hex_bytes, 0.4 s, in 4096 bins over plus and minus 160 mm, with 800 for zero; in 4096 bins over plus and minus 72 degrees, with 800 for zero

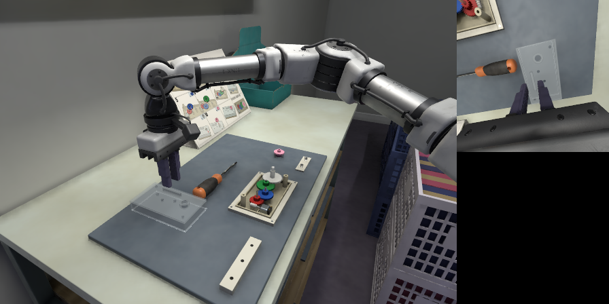R -129 333 507, 2 100 -1, -46 0 -89, 20. Camera 418, 0 47 88, 100 0 0

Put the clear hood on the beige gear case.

7F081083C80180080CD07
